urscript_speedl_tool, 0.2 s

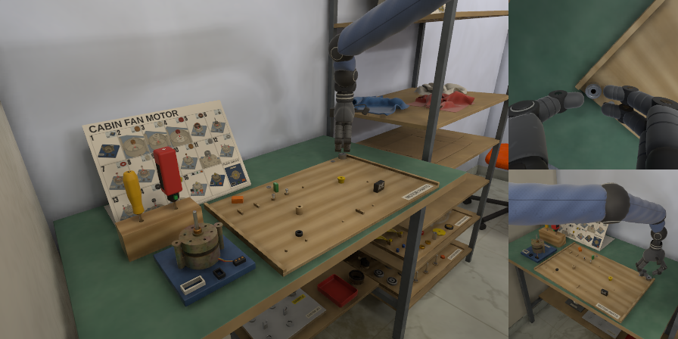R 303 399 1092, 0 100 -1, -27 -1 -96, 27, tips 0 -26 159, 15 24 160, -15 24 160. Base. Camera 445, -3 39 92, 100 7 0

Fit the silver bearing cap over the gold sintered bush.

speedl(in_tool([-0.001, 0.001, 0.067, 0.00, 0.00, 0.00]), a=5)
rq_move(210)
set_thumb([0.000, 0.000, 0.000])
set_index([0.000, 0.000, 0.000])
set_middle([0.000, 0.000, 0.000])
set_base([0.000, 0.000, 0.00])
